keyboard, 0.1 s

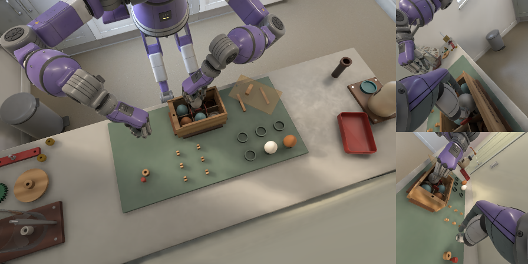R -209 657 272, -2 95 -31, 100 0 -5, 0, tips 15 36 124, 16 57 126, 6 44 74, -10 40 66. L -42 722 436, 5 99 -16, 95 0 30, 20, tips 14 -23 124, 15 -70 125, 7 -45 63, -10 -43 56. Base. Camera 825, -4 92 39, 100 4 0

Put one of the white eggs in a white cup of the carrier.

L> f7 x15
